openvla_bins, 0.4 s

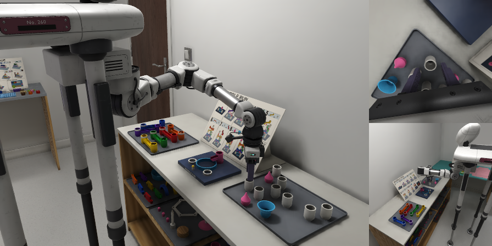R 248 190 1139, 1 93 36, 13 -36 93, 52. Base. Camera 662, -2 -94 -35

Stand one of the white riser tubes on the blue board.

129 151 137 128 128 128 120 128 128 128
